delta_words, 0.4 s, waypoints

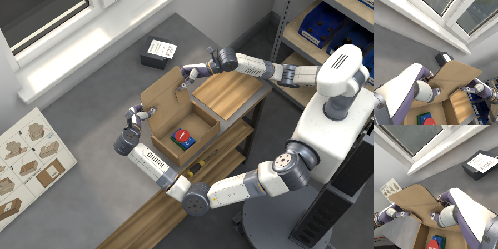R -10 1550 1048, -58 32 -75, -70 29 66, 3, tips 15 40 122, 22 58 125, 4 58 125, -12 58 121, -28 57 109. L -109 1548 949, 77 31 56, 64 -29 -71, 3, tips 14 -40 123, 19 -57 125, 5 -57 124, -12 -58 121, -29 -56 110. Base. Camera 2538, 1 87 49, 100 -1 0

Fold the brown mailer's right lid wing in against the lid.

R down 1 near 1 tipaway 1 tipleft 1 close 3t504532483i497478490m501490495r500497499l500500500 L right 1 near 2 tipaway 1 cw 2 close 3t500496498i499503499m499501500r500500500l500500500 B500500500
